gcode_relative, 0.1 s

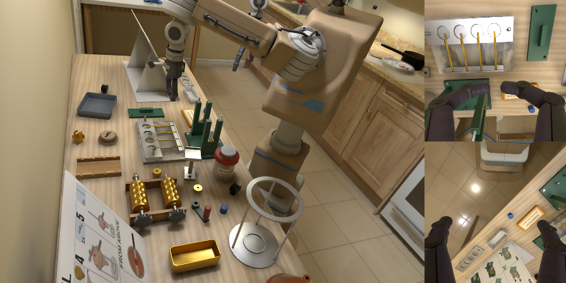R 281 -40 245, 0 0 -100, 0 100 0, 126, tips 0 -74 146, 0 74 147. L 397 265 150, 0 0 -100, 76 -64 0, 13, tips 0 15 130, 0 -15 130. Base. Camera -139 1016 671, 33 -73 -59, -83 -52 18

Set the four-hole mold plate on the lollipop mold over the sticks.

T1 G91 G1 X-0.5 Y0.1 Z0.1
T2 G91 G1 X-0.4 Y0.1 Z0.1 A0.0 B0.0 C0.0 S13.0
M100 (base) 1.0 -1.1 0.3
